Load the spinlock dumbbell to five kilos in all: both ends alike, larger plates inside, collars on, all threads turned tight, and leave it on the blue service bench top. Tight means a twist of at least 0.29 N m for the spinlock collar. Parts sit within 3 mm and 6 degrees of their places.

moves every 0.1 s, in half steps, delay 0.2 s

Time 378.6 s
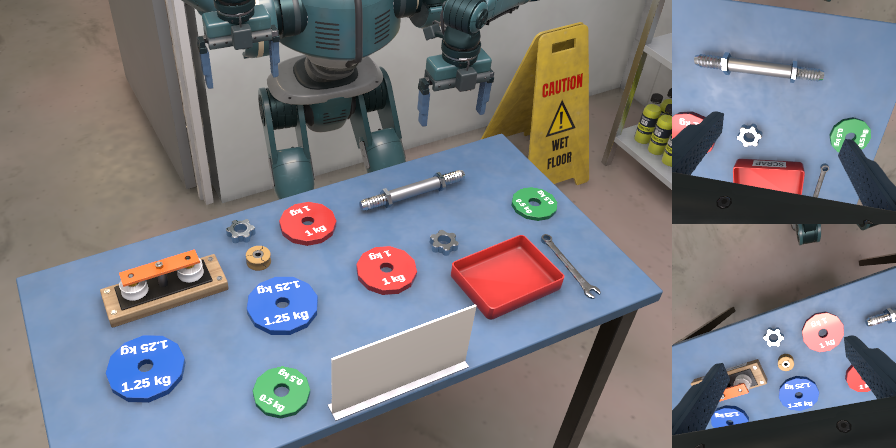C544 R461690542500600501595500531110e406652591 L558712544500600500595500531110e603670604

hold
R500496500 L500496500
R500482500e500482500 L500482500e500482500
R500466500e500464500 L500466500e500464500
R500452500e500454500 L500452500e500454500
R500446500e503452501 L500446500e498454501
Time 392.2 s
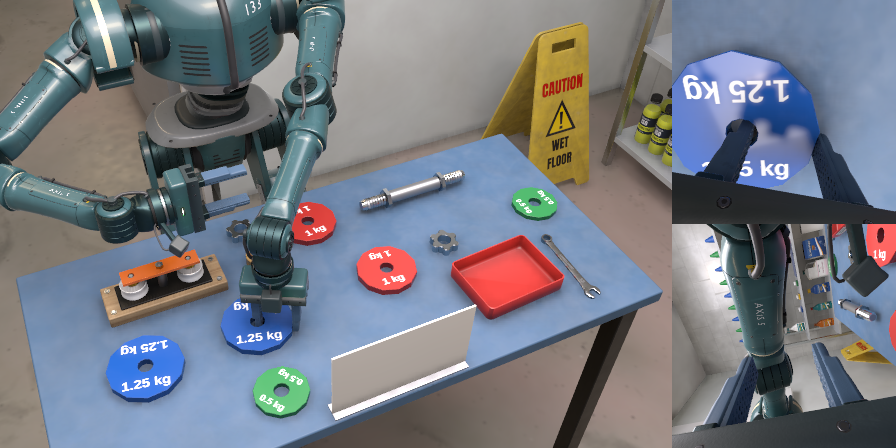C544 R465709491591500541500600500050e348710502 L477765459500600500600500492054e490696532

hold
hold
L500488500
L500476500
L500454500498498501500
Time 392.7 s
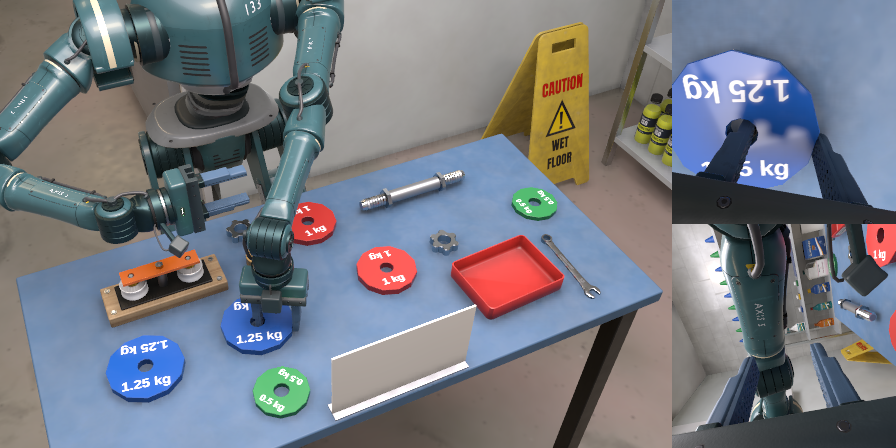C544 R465709490591500541500600500050e348710502 L477765459501600500600499492054e491696532

L498436501500492504500
L500420500500484504500
L497412499499478503500
L497406499499472503500
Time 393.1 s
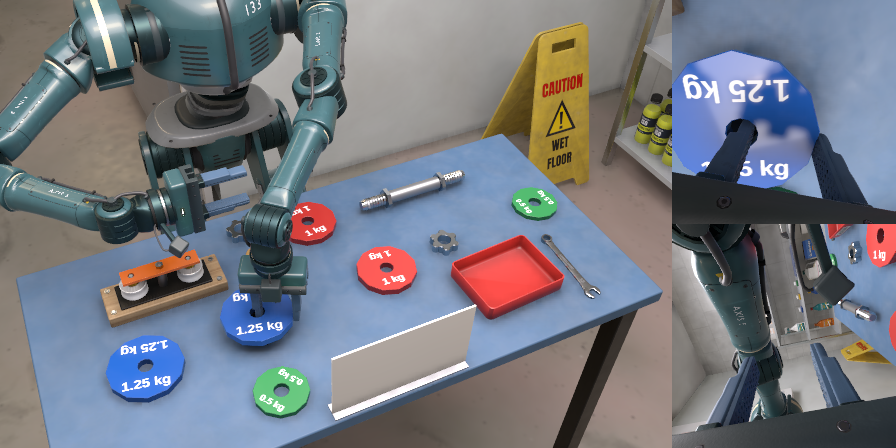C544 R465709490591500541500600500050e348710502 L478754459501600500600499498054e497688531

L498406501499466503500
L498406501498462504500
L498406501498462504500
L500406500499462503500
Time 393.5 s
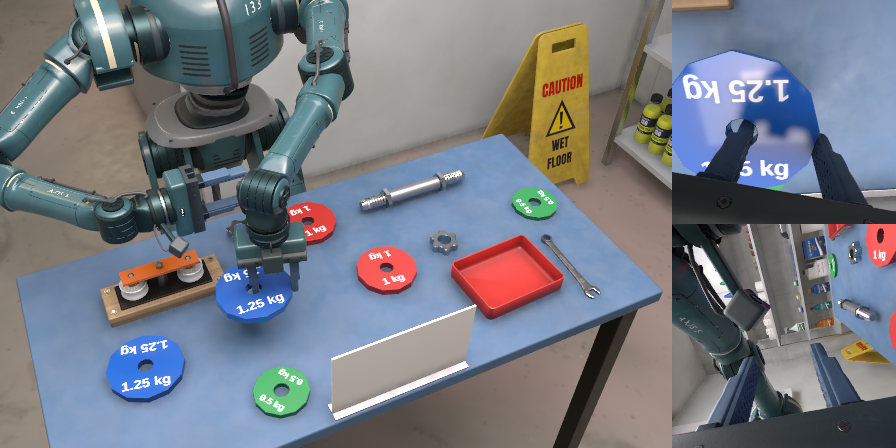C544 R465709490591500541500600500050e348710502 L477736459502600500598498522054e499678531

L498406501499462503500
L498410504499462503500
L501418509498462504500
L505434523498462504500
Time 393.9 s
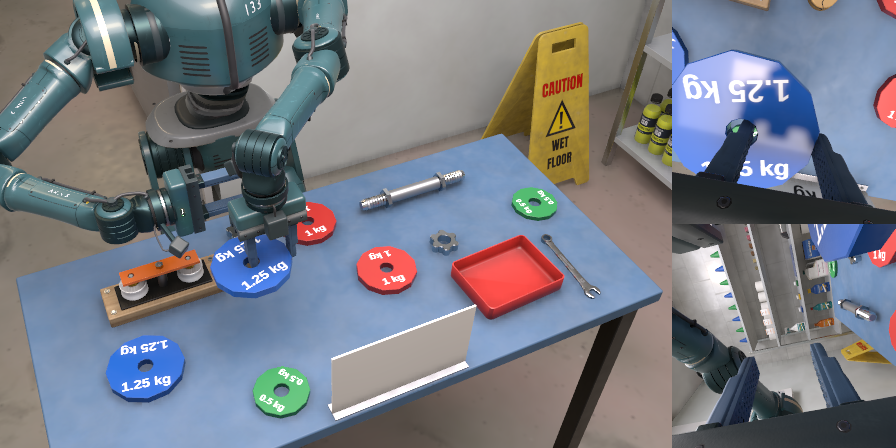C544 R465709490591500541500600500050e348710502 L477717459501600501587498549054e495670532

L509452541498462501500
L513472560498462501500
L513486574498462504500
L513494583499462505500
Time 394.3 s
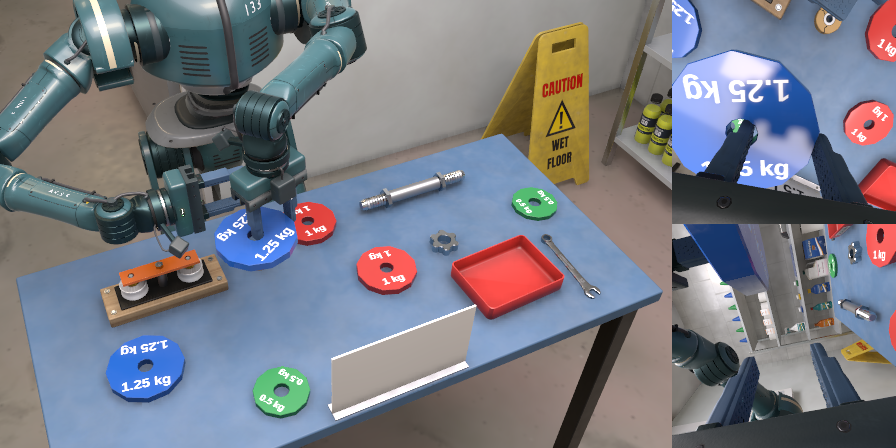C544 R465709490591500541500600500050e348710502 L479708467502600500570498571054e510661535

L514496585498462504500
L515498587499460503500
L514498585499462503500e570474549
L514500585499462503500
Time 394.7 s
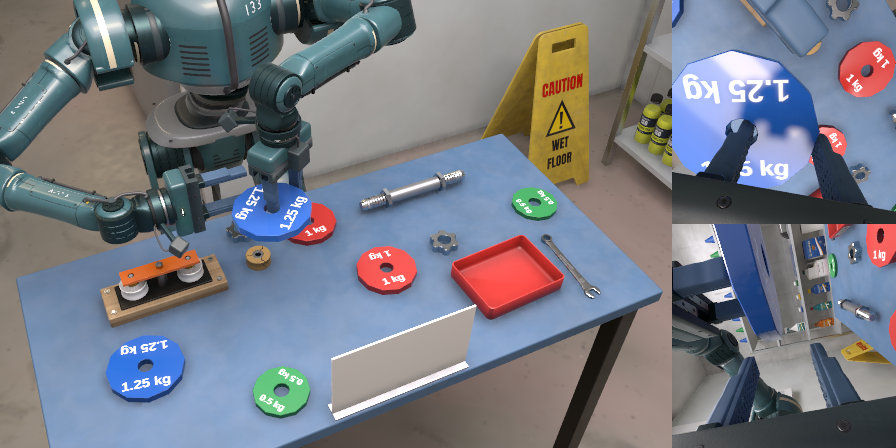C544 R465709490591500541500600500050e348710502 L483709485501600501546499589054e529657544

L513498583497462502500
L513498574497466502500
L510496562498472501500
L505496544498480501500
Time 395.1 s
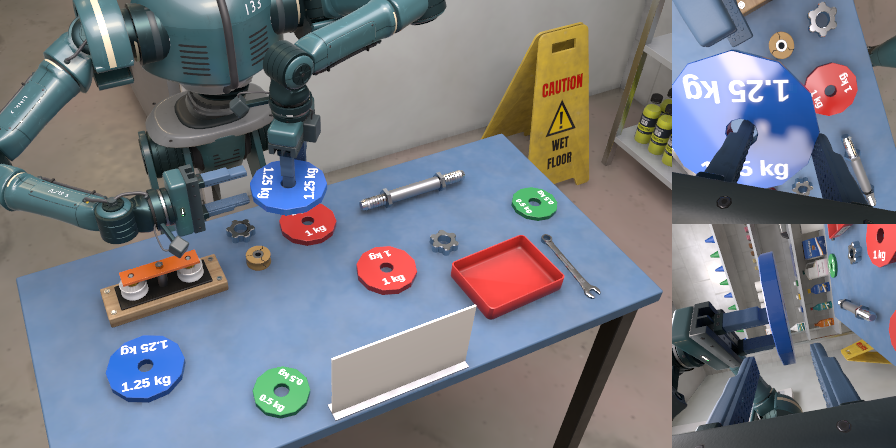C544 R465709490591500541500600500050e348710502 L486710503501600501521499598054e541652553

L504496526497488502500
L502494511497494502500
L499492503
hold
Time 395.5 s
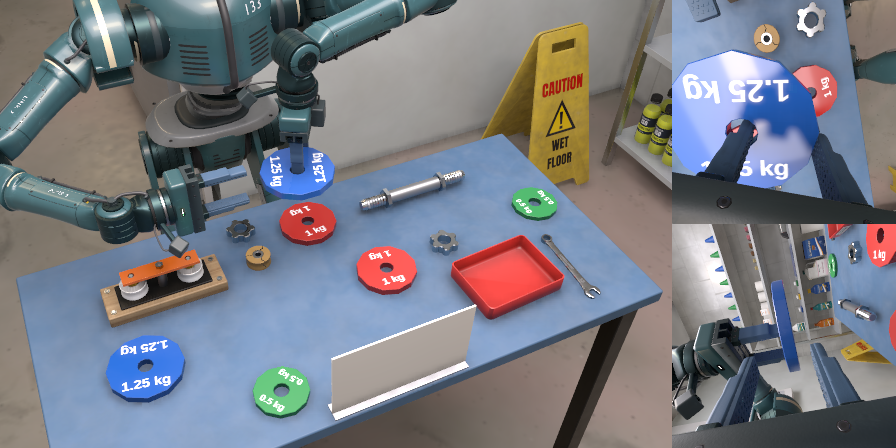C544 R465709490591500541500600500050e348710502 L487711509500600501510499599054e545652557

hold
hold
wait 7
R509502506
R522504513
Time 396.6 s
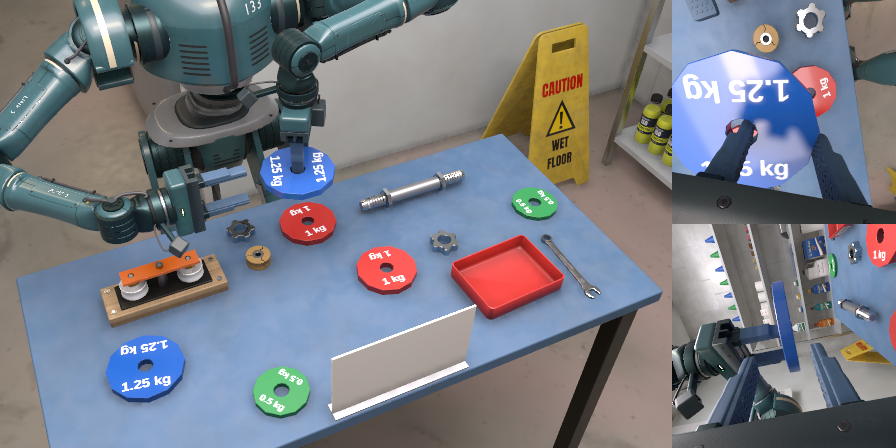C544 R465709490591500541500600500050e348710502 L487711509500600501510499599054e545652557

R538504519
R547504523
R548504525
R544500522
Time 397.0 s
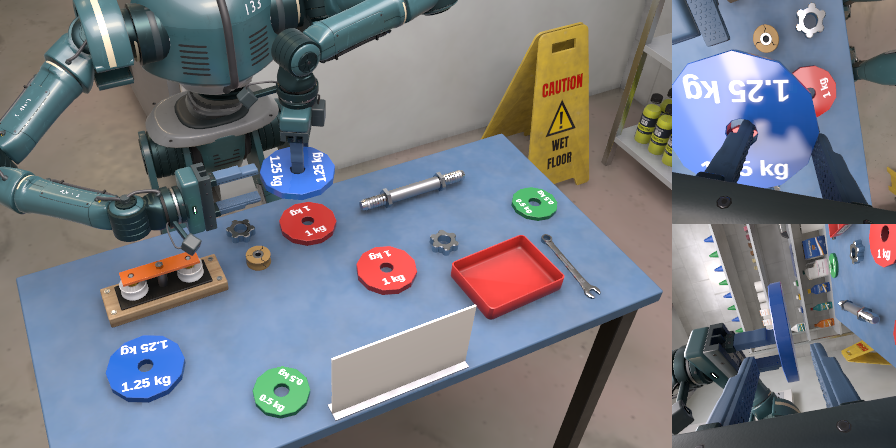C544 R471710493591500541500600500050e351711501 L487711509500600501510499599054e545652557

R531500516
R517498508500500500460
R508500505500500500460
R504500502499500498460
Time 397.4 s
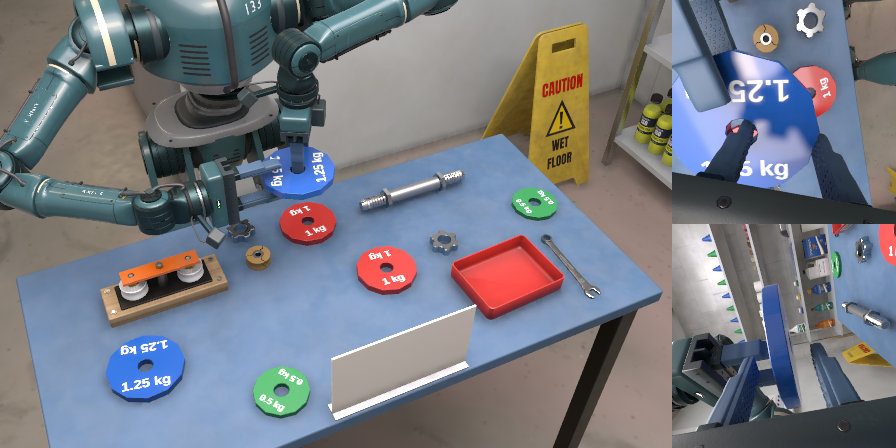C544 R479710497591500541500600500050e358713498 L487711509500600501510499599054e545652557

R501500502500500500461
R499498503500500500500
hold
hold
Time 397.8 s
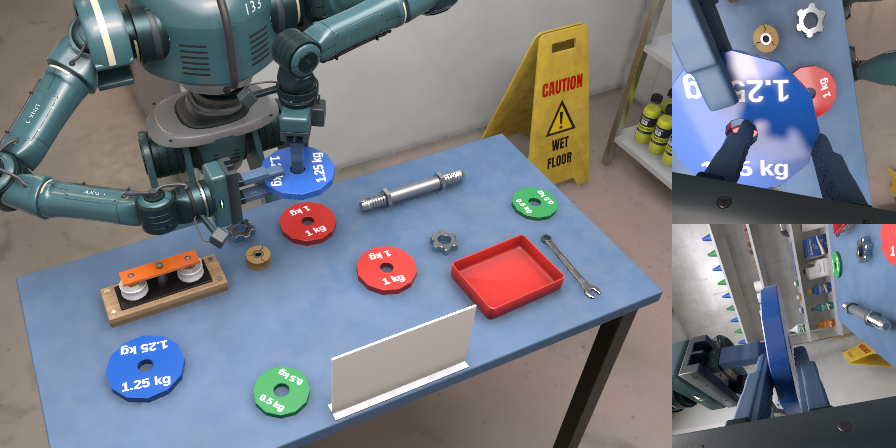C544 R480710497591500541500600500015e359713497 L487711509500600501510499599054e545652557

hold
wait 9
L500492500498500501510
L500492500498500501509
hold
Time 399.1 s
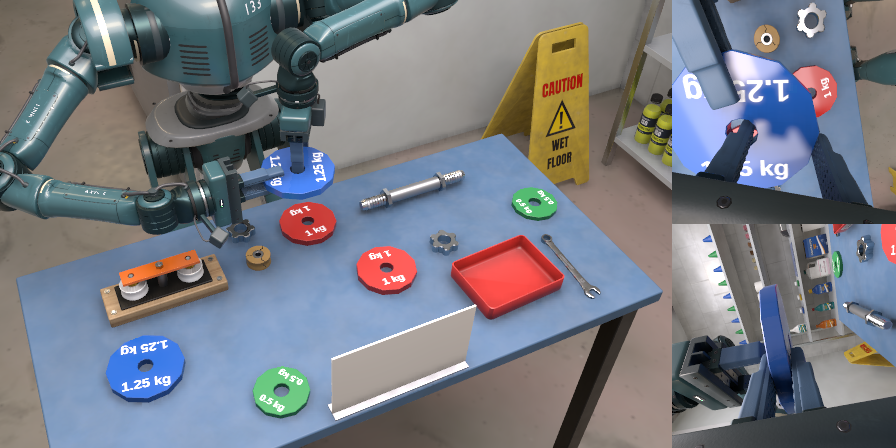C544 R480710497591500541500600501015e358713498 L487711509500600500510500599054e545652557

hold
R500490500 L499500503
L499492503
L502480503
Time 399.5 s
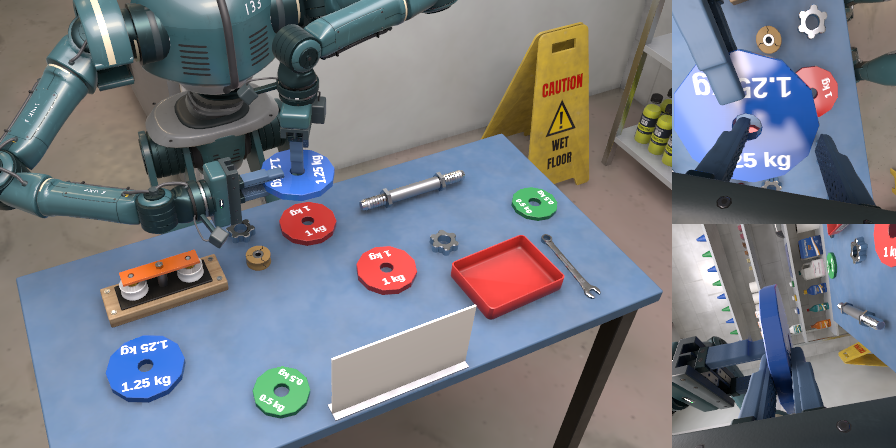C544 R480711497591502541498600499015e358713497 L487709509500600500510500599063e545651558

L507466507501498497500
R501488502 L518460515501496497500
R500476504 L536462528500492500500
R501462506 L554472542501488502497e542490557
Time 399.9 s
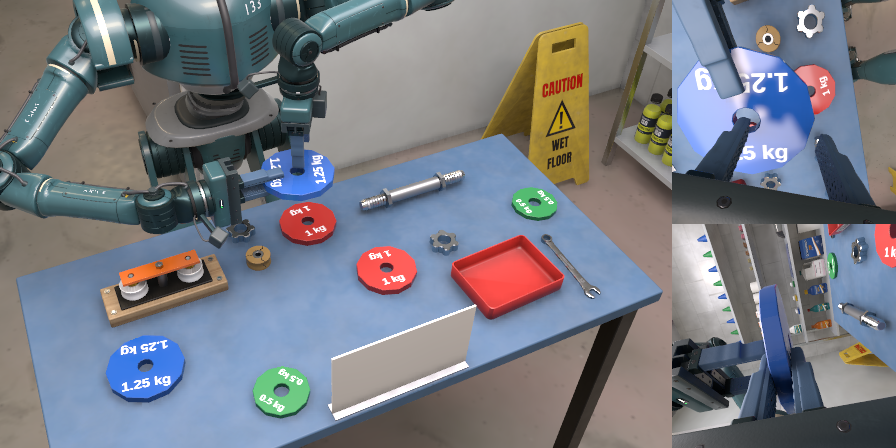C544 R480711497591502541498600499015e358712497 L488704510501600500509500600063e546649560

R502446511 L574484556500484500500e552498574
R500434512501500495500 L582496562500482500500e558510584
R500436512503500493500 L582510562500480500500
R501450509 L578526558502480499500
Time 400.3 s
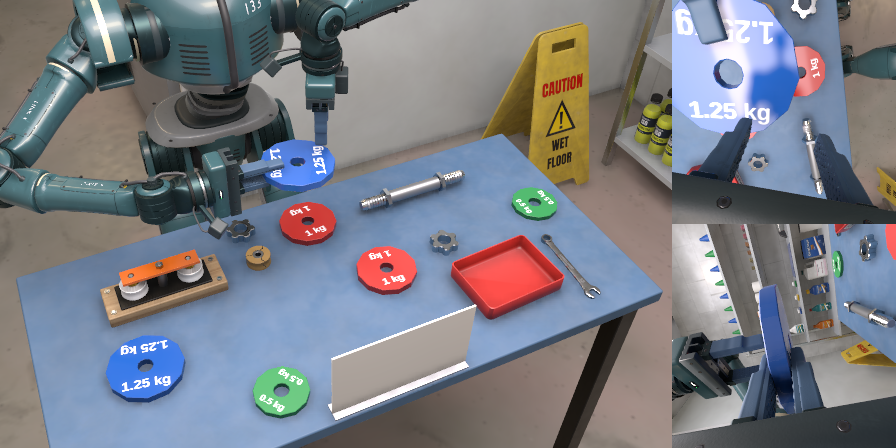C544 R480705498591502541498600499015e358709496 L499699518500600500501500600060e553648570

R500472504 L566548551502480499500
R501484502 L557568543502480499500
R500492500 L547586535500480500500
R501494502501500495500 L539598530500480500500e522542543
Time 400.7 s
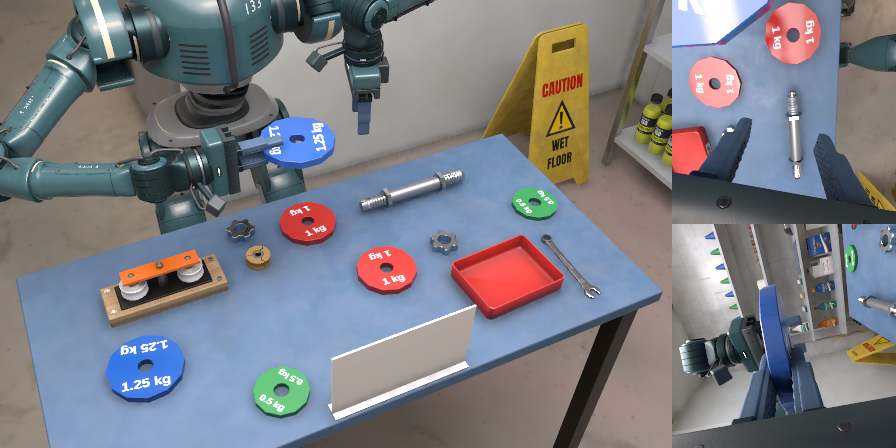C544 R480695500591501541499600500015e358705494 L517707531500600500485500599060e566657590

L538602531500480500500
L537600529500480500500
L533598527500482500500
L529594524499484498500
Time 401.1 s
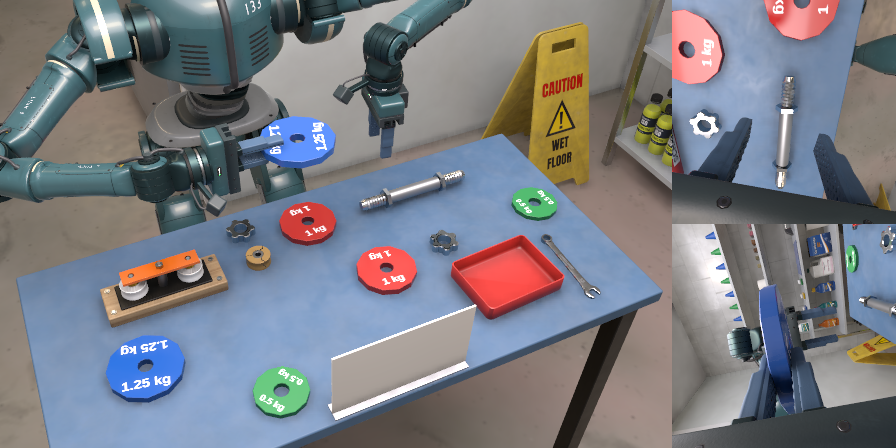C544 R480695500591501541499600500015e358705494 L526728537500600500470500595060e571667599

L523586519499488498500
L516572511500492500500
L509552506
L502534503e499502491
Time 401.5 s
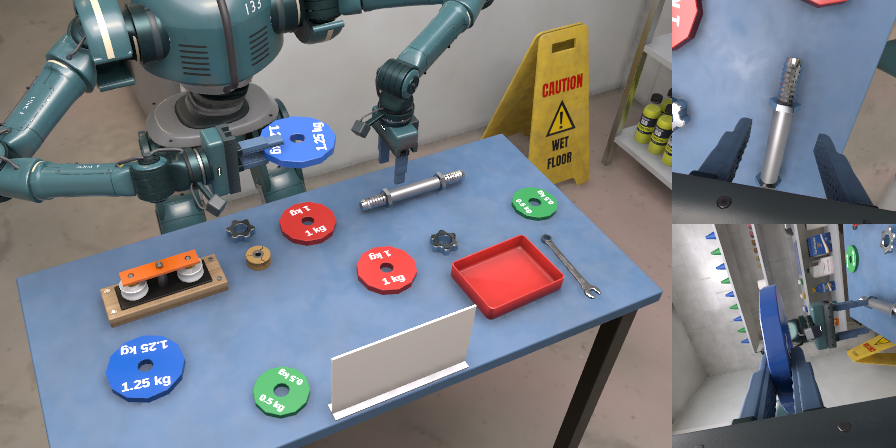C544 R480695500591501541499600500015e358705494 L532748541500600500460500592060e572676603

R498492501503500493500 L499518503e500498496
L500506500499500498500
hold
hold
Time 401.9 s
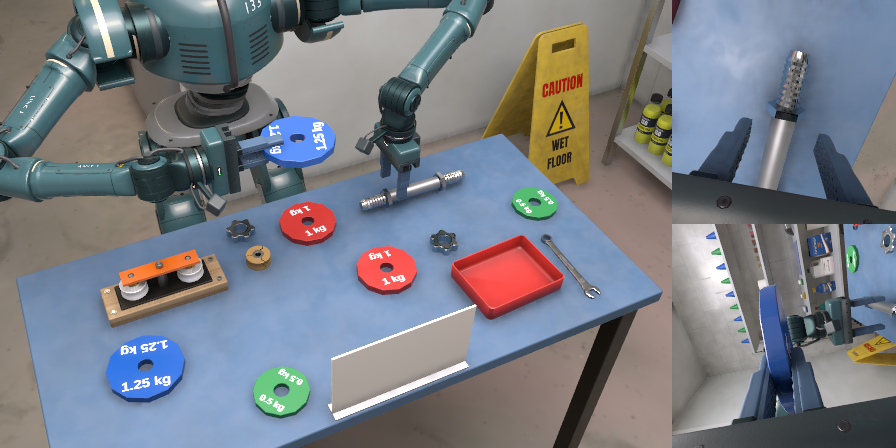C544 R480695500591500541500600500015e358706495 L533754542500600500459500591060e572676602

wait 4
R499492503
hold
hold
hold
L501506502
L504516502
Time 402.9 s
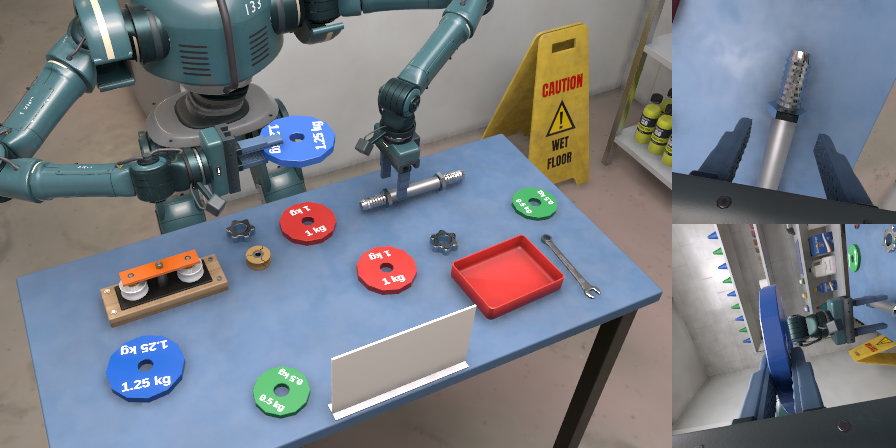C544 R480695500591500541500600500015e358706495 L533754542500600500459500591060e572676602

L505530501
L505540501
L503540501
L499532503
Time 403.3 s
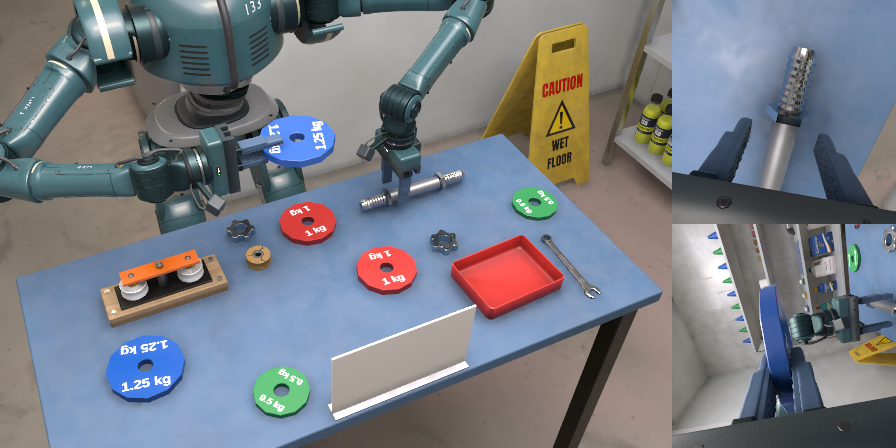C544 R480695500591500541500600500015e358706495 L534760542500600500459500591060e572678601

L498518501
L500506500
L500502500
hold
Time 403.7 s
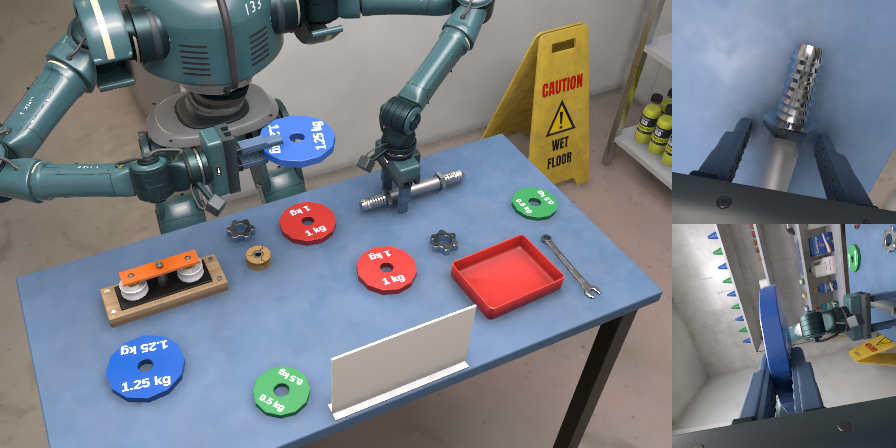C544 R480695500591500541500600500015e358706495 L534765542500600500459500591060e572680600

hold
L498498501500500500460
L498498501500500500460
L500498500500500500460
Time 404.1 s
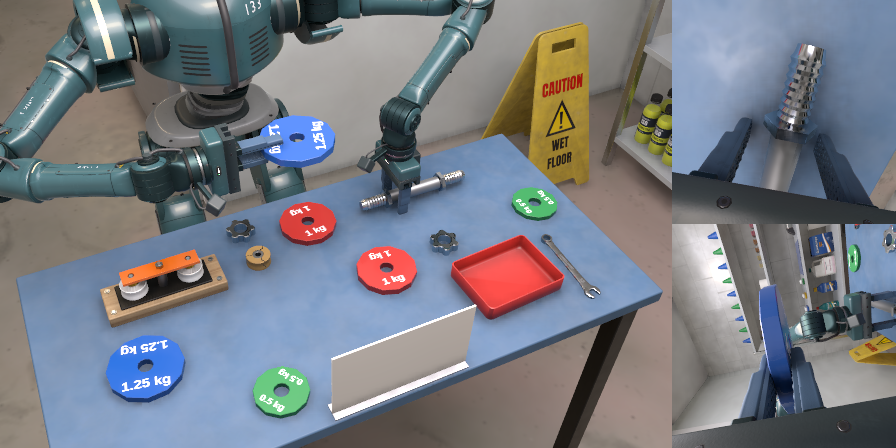C544 R480695500591500541500600500015e358706495 L534765542500600500459500591057e572680599

L500500500500500500460
hold
hold
hold
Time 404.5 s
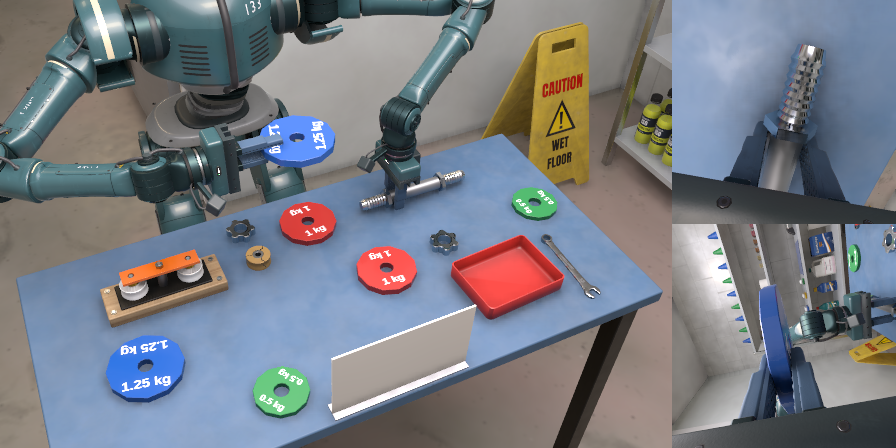C544 R480695500591500541500600500015e358706495 L534765542500600500459500591027e572680599

hold
L501498502
L501494502498500504500
L501488502496500509500
L501476502492500517500
L503466501489500523500
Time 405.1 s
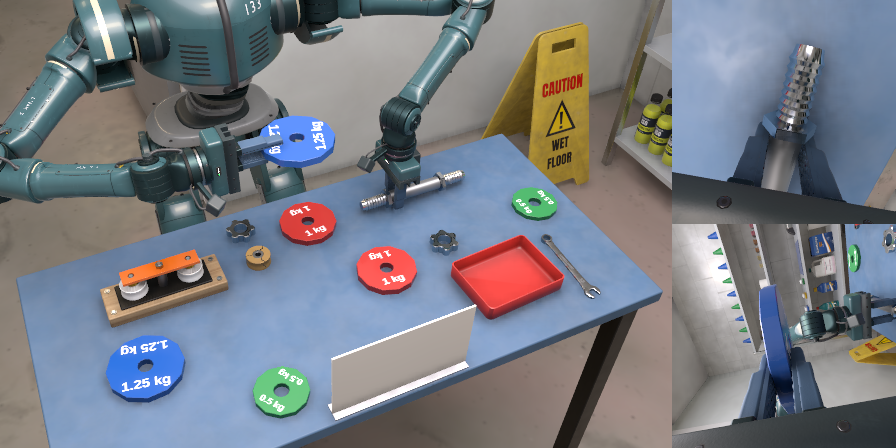C544 R480695500591500541500600500015e358706495 L534765542499600499459500591027e572680601

L505458501486500527500
L509446504485500530500
L510442505485500533500
L516444507485500533500
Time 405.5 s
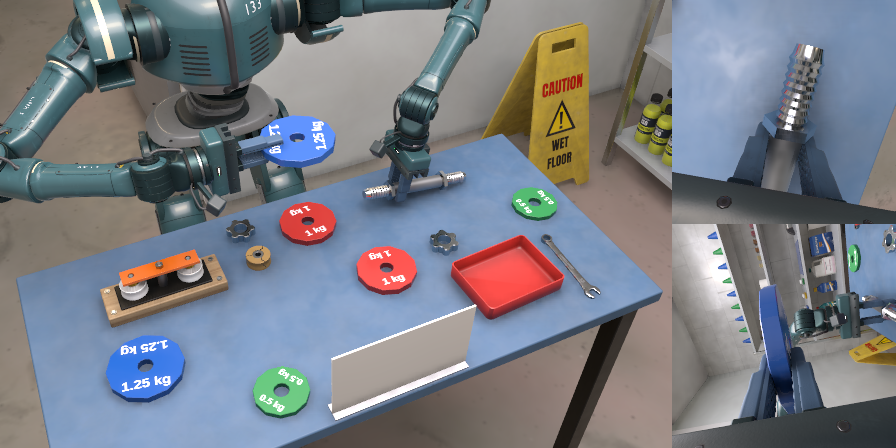C544 R480695500591500541500600500015e358706495 L535758542480598491459500591027e572681616

L519446507485500533500
L521446508485498533500
L523448511485500533500
L525450515485500533500
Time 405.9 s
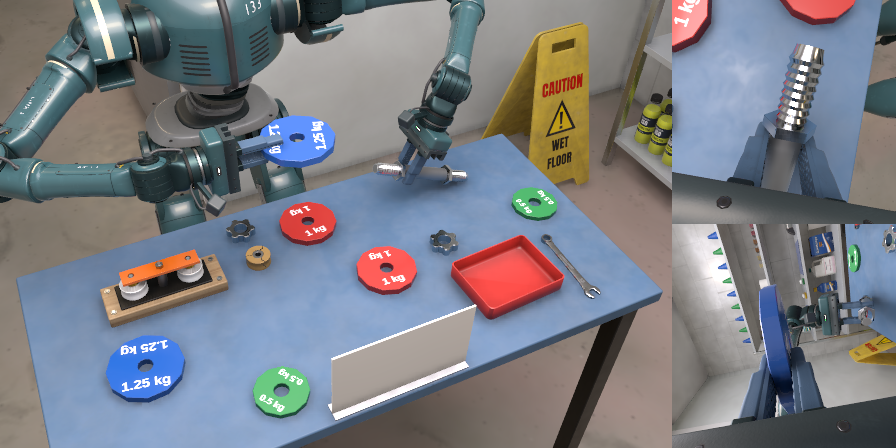C544 R480695500591500541500600500015e358706495 L538747544456588480459500591027e570683629

L528452516485500533500
L531454516485500533500
L534458517485500533500
L536460518485500533500
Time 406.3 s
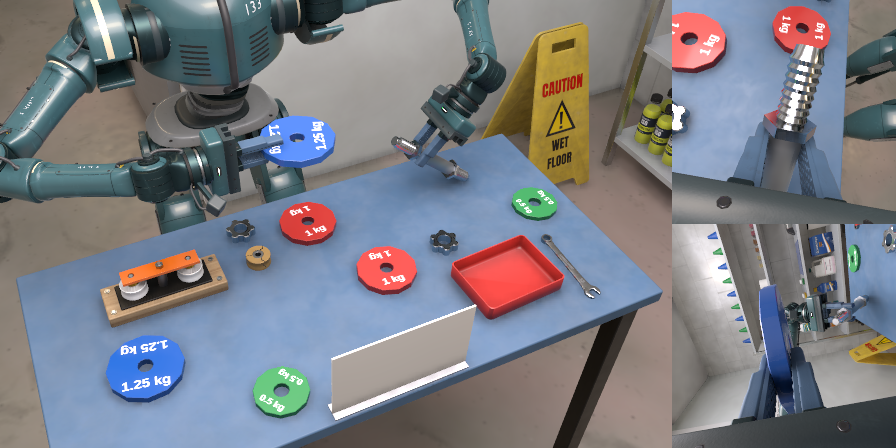C544 R480695500591500541500600500015e358706495 L544737547436571471459500591027e567684636

L539462518485500533500
L540464520487498532500
L540466520487500532500
L543468521485500533500
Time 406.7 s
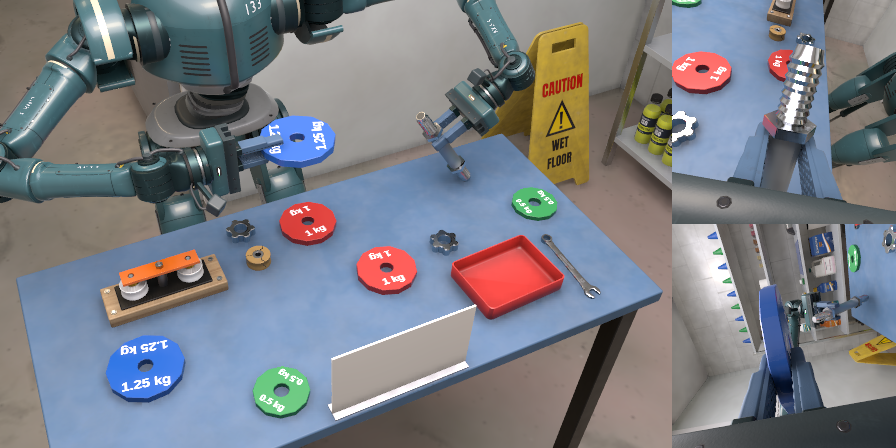C544 R480695500591500541500600500015e358706495 L553730550420549464459500591027e567684637

L543470521485500533500
L543472521485500533500
L540472520487500532500
L536472518486500527500
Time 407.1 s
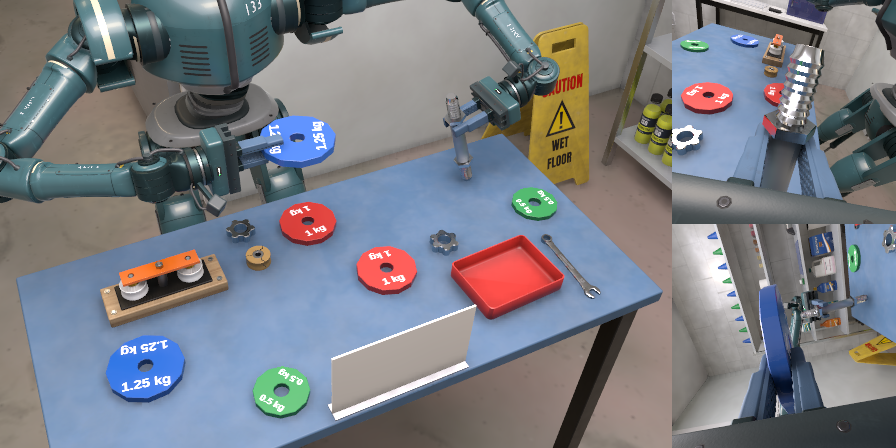C544 R480695500591500541500600500015e358706495 L562724555411523460459500591027e569684632

L522470505489498521500e508498479
L502466492493496516500e503496493
L476466468496492509500e497494511
L453474449498486504500
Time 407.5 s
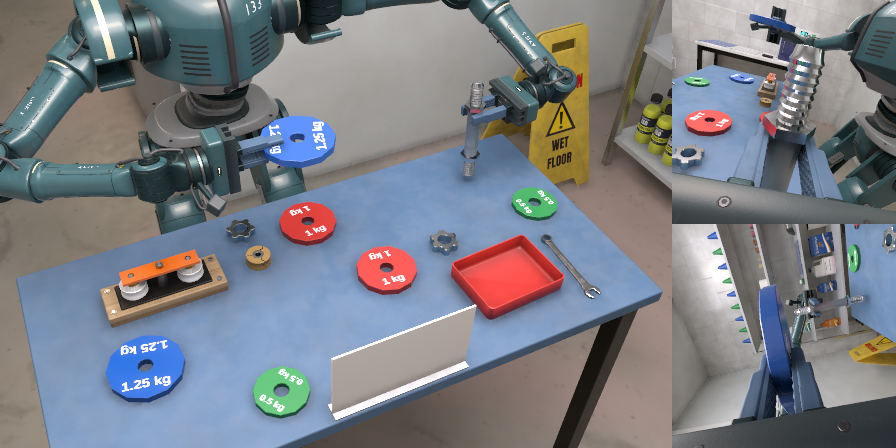C544 R480695500591500541500600500015e358706495 L569719557409503458458500591027e570685627

L436482434498482501500
L427490423500482500500
L423492416500480500500
L420494415500480500500
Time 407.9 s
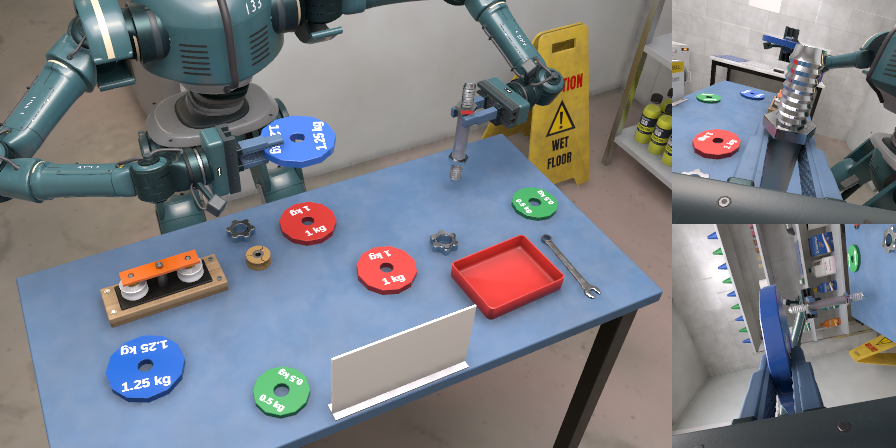C544 R480695500591500541500600500015e358706495 L561715547413500450450500587027e569684631

L421494417500480500500
L421494417501480502500
L421494417500478500500e511496465
L421494417500478500500e513494452
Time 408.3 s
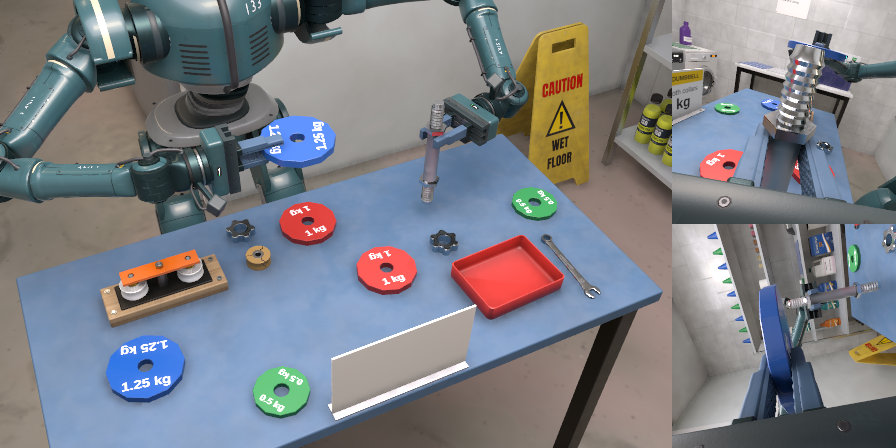C544 R480695500591500541500600500015e358706495 L542715526423500437437501577027e570684628

L422494419500480500500
L423496420502480499500
L432494431502484499500
L442494447500488500500
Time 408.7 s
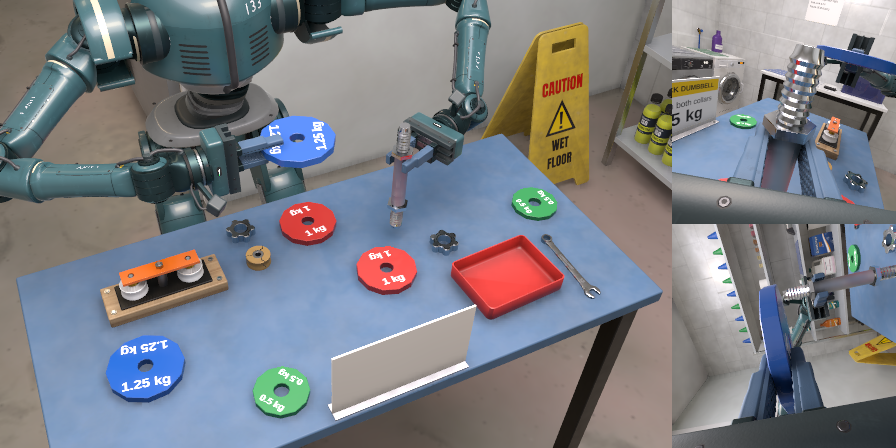C544 R480695500591500541500600500015e358706495 L526715508434499425425500566027e572685616

L459494464500490500500
L474494481
L487492494
L495492499497500499500
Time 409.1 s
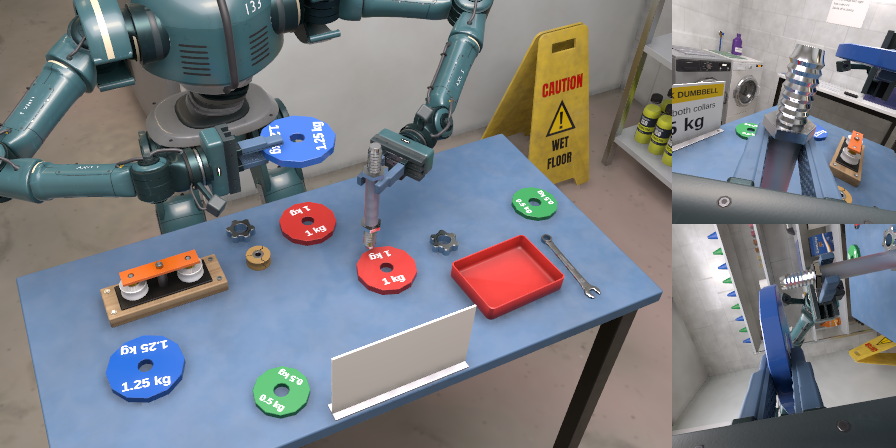C544 R480695500591500541500600500015e358706495 L516716497441501419419499559027e572689608

L497492502
R499492503
B501499500
B508495500
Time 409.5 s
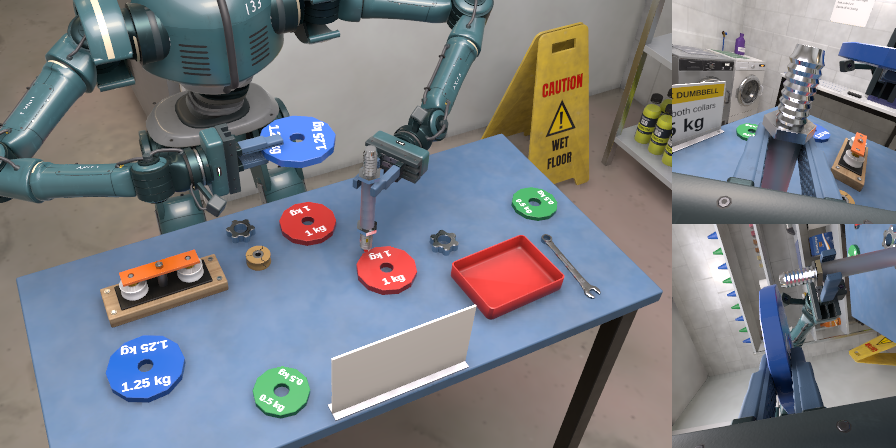C544 R480695500591500541500600500015e358706495 L515715497441501419419500559027e572689608

B521489501
B535482502
B544477502
B546476502
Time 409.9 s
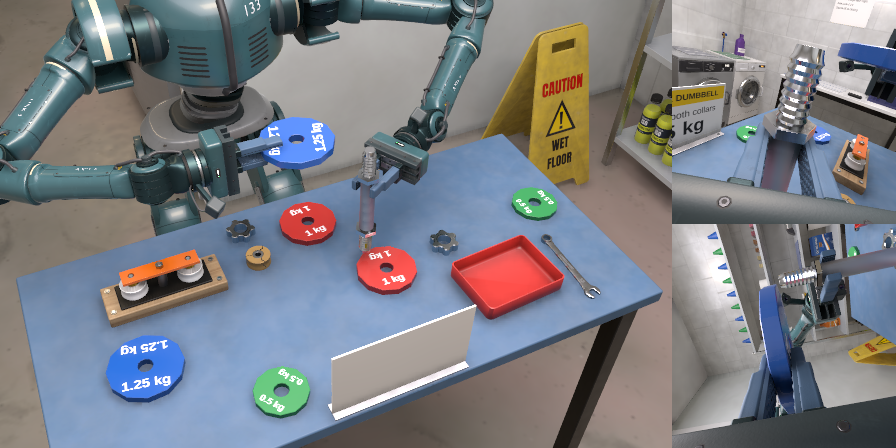C544 R480695494591500541500600500015e358706485 L515715491442500419419500558027e572689599

B540479501
B529485501
B513492501
hold
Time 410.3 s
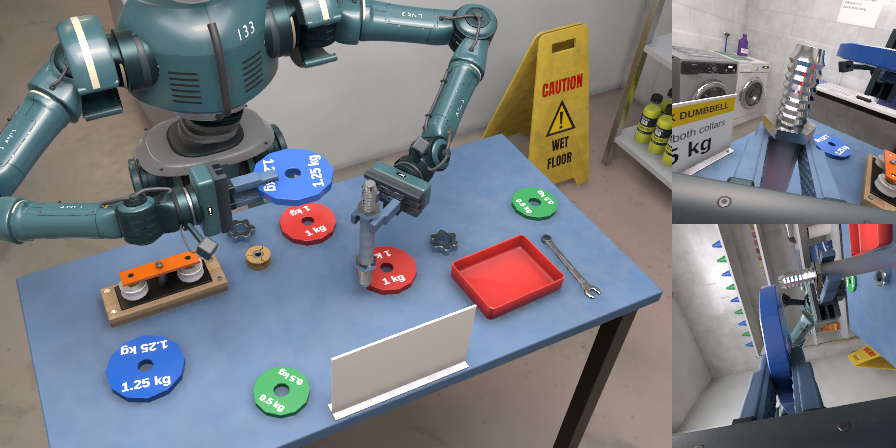C544 R479695472591500541500600501015e357706466 L514715470442501419419500558027e570689580

hold
hold
hold
hold
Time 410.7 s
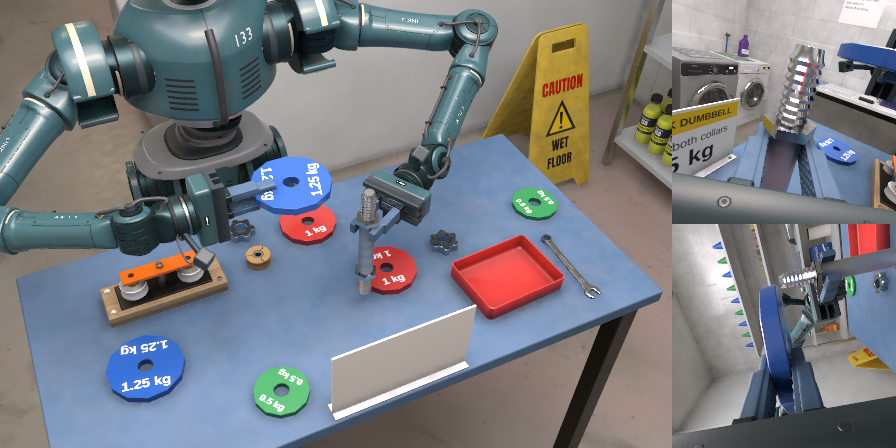C544 R479695472591500542500600500015e357706465 L514715469442500419419500558027e570689580

hold
hold
hold
R513496502 L498504501500500500500
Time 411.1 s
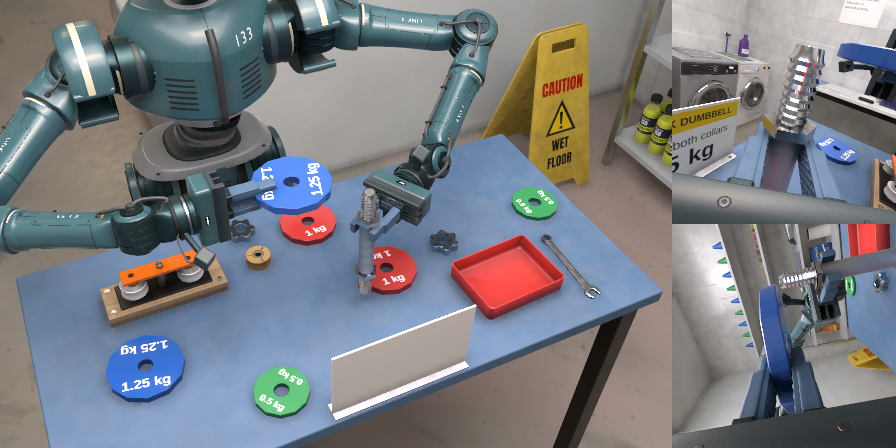C544 R479695471591500542500600500015e357706465 L514715469442501419419500558027e570689580

R529494501 L499512503
R553494498 L499520503
R572492496 L501522502
R588494498 L499522503
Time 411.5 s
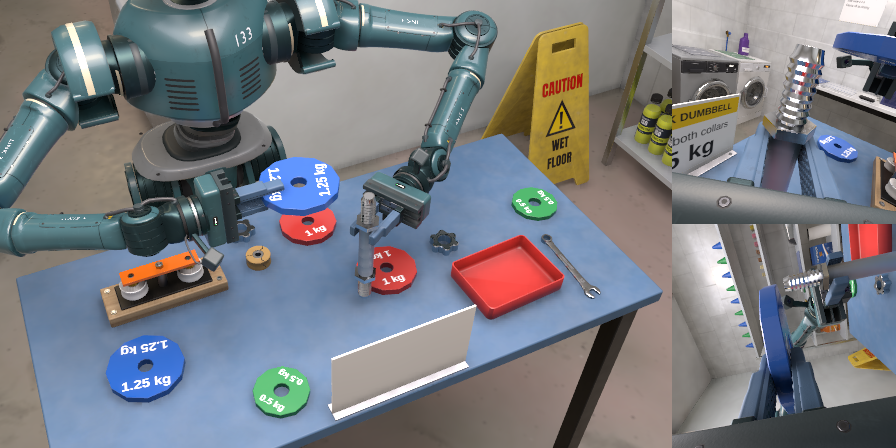C544 R485695471591500542500600500015e363706463 L514718468442501418418500558027e570691579

R595496498 L499518503
R583500498 L499510503
R563502499
R537502499
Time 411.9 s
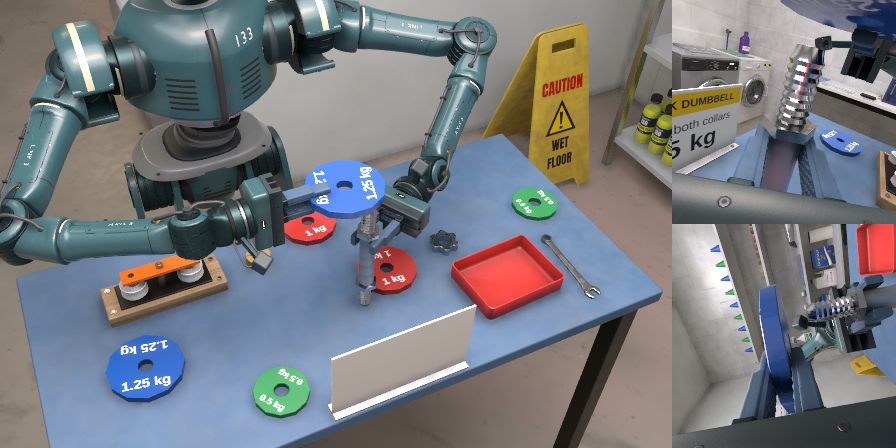C544 R505697470591500542500600501015e381707459 L514723468442501419419500558027e570693578

R516500500 L497500502
hold
R499494503
hold
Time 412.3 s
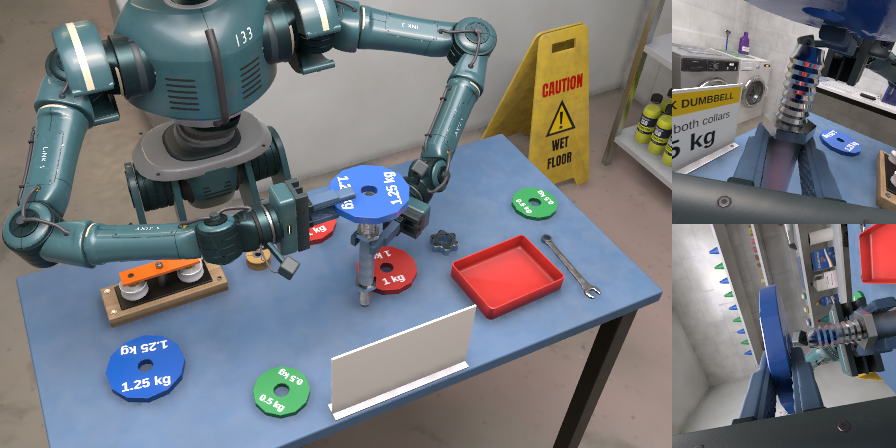C544 R510698469591500542500600500015e387708459 L514723468442501419419500558027e570693578

hold
R498492501
hold
R498490501
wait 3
R498498501
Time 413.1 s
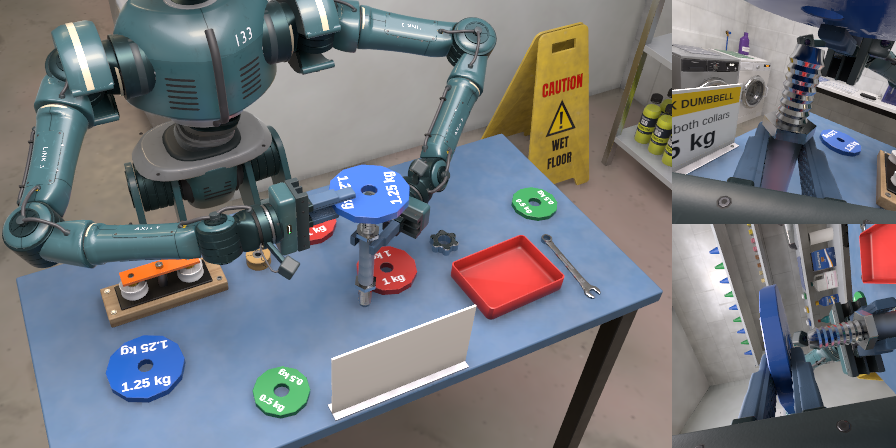C544 R510698469591500542500600500015e387708459 L514723469442501418418500558027e570693578

R498504501
R498512501
R501518502
R502528503502498496500
R500532504
